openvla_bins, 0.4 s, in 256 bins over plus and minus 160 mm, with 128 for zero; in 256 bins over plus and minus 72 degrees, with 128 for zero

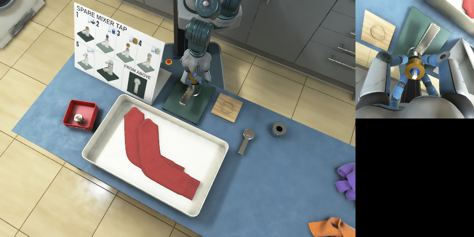R 70 -173 1068, 0 39 92, -72 -64 27, 53, tips 0 -36 157, 36 0 157, 0 36 157, -36 0 157. Base. Camera 1057, 0 -39 -92

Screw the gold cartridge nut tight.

128 128 128 128 95 50 87 128 128 128 128 128 128 128 128 128 127 128 128 128 128 128
